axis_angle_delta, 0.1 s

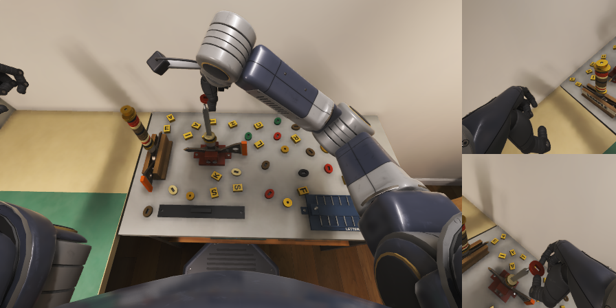R 469 61 1042, -1 7 -100, 99 15 0, 12, tips 17 28 107, 18 64 108, 6 46 62, -10 43 56, -22 42 51. L 419 499 1078, -1 -9 -100, -98 18 0, 26, tips 16 -19 107, 16 -75 108, 6 -44 74, -10 -40 66, -21 -39 59. Base. Head 1 60. Camera 100 3 1413, 50 1 -87, 2 -100 0

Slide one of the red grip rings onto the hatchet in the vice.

right position: 0.0 0.6 -0.4; rotation: -0.06 0.06 1.00 1.0; gripper: 0.0; thumb: 0.0 0.3 -0.2; index: 0.1 -0.6 -0.3; middle: 0.0 0.0 0.0; ring: 0.0 0.0 0.0; little: 0.0 0.0 0.0
left position: 0.0 0.0 0.0; rotation: -0.93 0.31 -0.18 0.1; gripper: 2.5; thumb: 0.0 0.0 0.1; index: 0.0 0.0 0.0; middle: 0.0 0.0 0.0; ring: 0.0 0.0 0.0; little: 0.0 0.0 0.0
base: 0.0 0.0 0.0
